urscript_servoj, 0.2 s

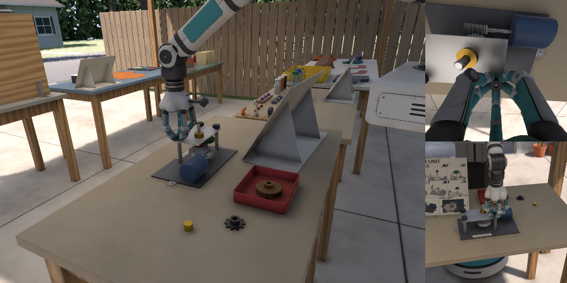R joints -15 62 66 0 52 -39, 714 179 107, 0 0 -100, 59 81 0, 21, tips 0 -19 146, 18 -5 146, 11 15 146, -11 15 147, -17 -6 146. Torso joints 832. Camera 44 775 438, 61 -70 -37, -76 -65 -3
servoj([-0.2663, 1.0869, 1.1454, -0.0020, 0.9020, -0.6779])
rq_move(221)
set_thumb([0.000, -0.019, 0.146])
set_index([0.018, -0.005, 0.146])
set_middle([0.011, 0.015, 0.146])
set_ring([-0.011, 0.015, 0.147])
set_little([-0.017, -0.006, 0.146])
set_torso([0.832])

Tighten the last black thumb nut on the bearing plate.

servoj([-0.2670, 1.0887, 1.1402, -0.0047, 0.9084, -0.2132])
rq_move(245)
set_thumb([0.000, -0.006, 0.139])
set_index([0.000, 0.000, 0.136])
set_middle([-0.001, 0.001, 0.136])
set_ring([0.001, -0.002, 0.136])
set_little([0.002, -0.001, 0.135])
